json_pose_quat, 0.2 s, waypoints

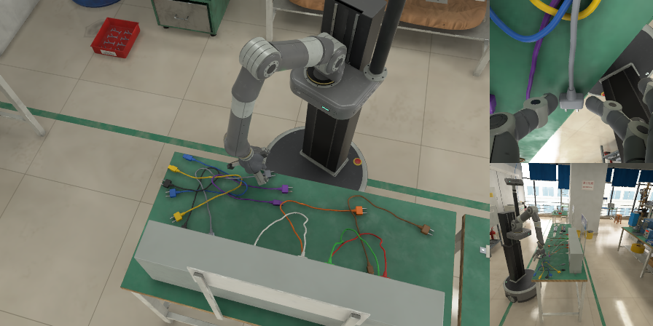R 413 -14 812, -26 26 -93, -68 -73 -1, 36, tips 0 -30 175, 30 95 176, 0 29 178, -30 97 176. Base. Camera 1091 554 2471, -35 -35 -87, -64 77 -5
{"arm": {"position": [0.413, -0.014, 0.812], "rotation": [0.073, -0.914, 0.360, 0.170], "gripper": 0.036, "thumb": [0.000, -0.030, 0.175], "index": [0.030, 0.095, 0.176], "middle": [0.000, 0.029, 0.178], "ring": [-0.030, 0.097, 0.176]}, "base": [0.000, 0.000, 0.000]}

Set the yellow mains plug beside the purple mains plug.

{"arm": {"gripper": 0.040, "thumb": [0.000, -0.032, 0.175], "index": [0.030, 0.112, 0.167], "middle": [0.000, 0.030, 0.178], "ring": [-0.030, 0.114, 0.166]}}
